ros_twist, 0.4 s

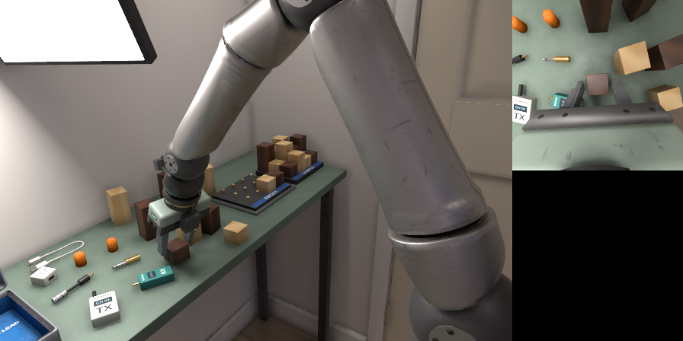R 568 -39 41, 37 -6 -93, -16 -99 0, 52. Base. Camera 19 384 462, 57 -73 -37, -80 -60 -5

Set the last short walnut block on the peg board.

twist: {linear: {x: 0.004, y: -0.002, z: -0.021}, angular: {x: 0.00, y: 0.00, z: 0.00}}
gripper: {position: 0.052}
cmd_vel: {linear: {x: 0.000, y: 0.000}, angular: {z: 0.000}}
